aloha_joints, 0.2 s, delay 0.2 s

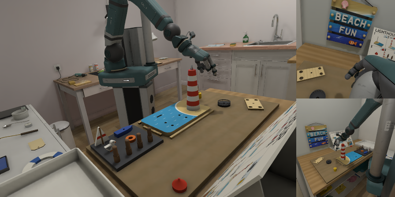R joints -74 17 121 -1 38, 178 535 1047, -30 30 -91, 71 71 0, 45, tips 15 5 124, 15 87 125, 6 43 74. Torso joints 670. Base. Camera 1003 603 1239, -86 -39 -34, -37 92 -12
[-1.295, 0.290, 2.117, -0.026, 0.657, 0.47, 0.015, 0.005, 0.124, 0.015, 0.087, 0.125, 0.006, 0.043, 0.074, 0.670, 0.000, 0.000, 0.000]

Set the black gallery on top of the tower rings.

[-1.341, 0.532, 2.053, -0.204, 0.661, 0.47, 0.015, 0.005, 0.124, 0.015, 0.088, 0.125, 0.006, 0.043, 0.073, 0.670, 0.000, 0.000, 0.000]
